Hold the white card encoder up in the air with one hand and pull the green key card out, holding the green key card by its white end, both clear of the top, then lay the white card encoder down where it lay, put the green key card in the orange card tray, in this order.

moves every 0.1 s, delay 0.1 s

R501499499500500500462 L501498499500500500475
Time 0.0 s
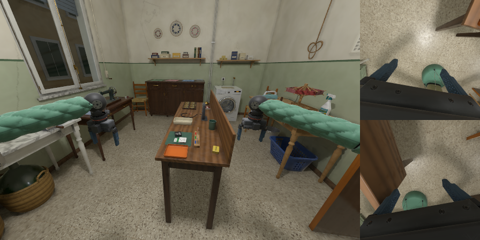C524 R601601410500600500599500487110e669561304 L405594390500600500599500487110e319555298

R501499497 L504499501500501500500
R500499494501499500500 L509501506500504500500
R499499489502499500500 L518504513499508500500
R498499484503498500500 L527507521498512501500
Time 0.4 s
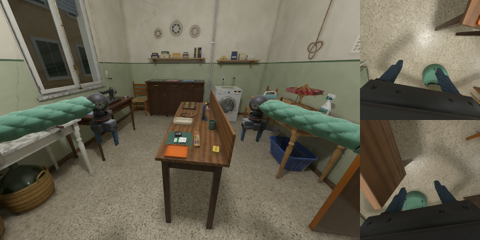C524 R601601409500600501599500487072e670561303 L408595392500600499598500482085e320555301

R494499479504497500500 L534509528498515501500
R490500475505497500500 L537510531498516501500
R484500475506496500500 L537510531498516501500e535500548
R478499475507496499500 L538510531498517501500e538498547
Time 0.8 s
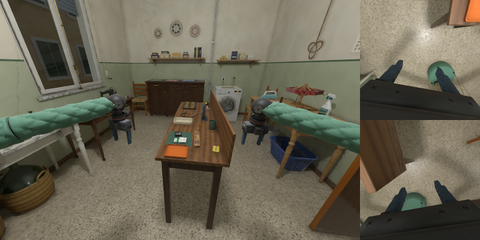C524 R597602399500600507600500492072e674562297 L422599405498600496592500461085e330556317

R473498480507496500500e499502501 L537511531498518502500
R469499487507495500500e496500507 L536511532498517502500
R466497493507495500500 L537510532499516502500
R462501497507495500500 L538512532499517502500
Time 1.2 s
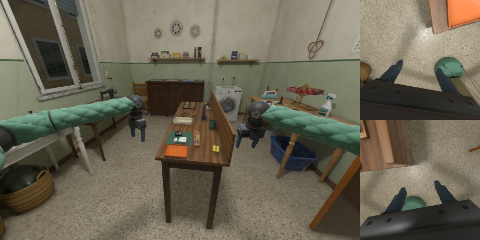C524 R584600392501598519600500499072e675561295 L438604419494600492579500438085e345553336

R462498503507496501500 L536509532499517502500
R462499507506496501500 L536510531499517502500
R464499511506495500500 L536510531499517502500e549504533
R464498514507495500500 L537511532499517502500e554502533
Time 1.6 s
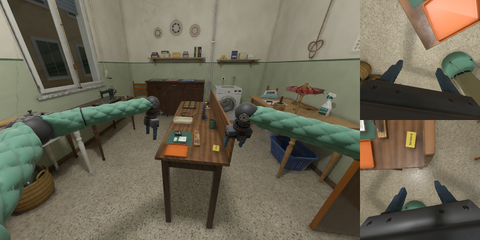C524 R568600395499596528600500505072e670562302 L454609433489599492560500420085e364555350

R466498518507496501500 L537511532499517502500
R468501521507496501500 L536512532500517503500
R469497525508495501500 L537509533500517503500
R469498526508495501500 L537510533500517503500
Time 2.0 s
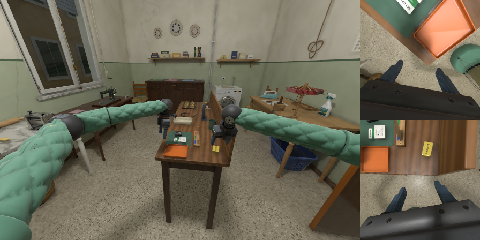C524 R553602403496593537599500512072e661564312 L471615448484598493537499407085e385557362

R471498526507495502500e477506522 L535511532500517502500e562505519
R471498527507495502500e478505521 L536511533501518502500
R473498527507496501500 L535512532501517503500
R476499526507496501500 L533516530501516503500
